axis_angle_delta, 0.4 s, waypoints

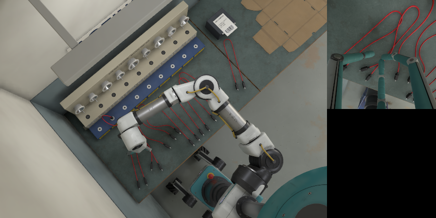R 515 89 78, -7 2 -100, -21 -98 -1, 14, tips 0 -26 199, 6 3 200, -6 3 200. Base. Camera 381 68 1525, 12 -13 -98, -76 -64 0

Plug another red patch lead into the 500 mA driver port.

position: -7.6 2.8 -3.0; rotation: 0.26 0.61 -0.75 29.7; gripper: 1.3; thumb: 0.0 0.0 0.0; index: -0.1 0.0 0.0; middle: 0.1 0.0 -0.1
base: 0.0 0.1 0.0
